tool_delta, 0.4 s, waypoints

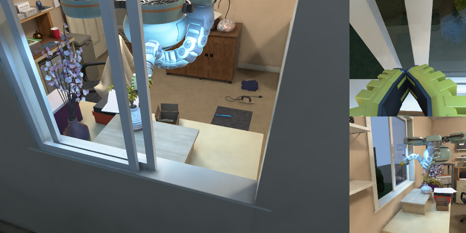R -166 607 1022, -17 54 -82, -98 0 20, 0. Camera 1216, -2 59 81, 100 3 0

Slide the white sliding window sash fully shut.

R580500448500500500501
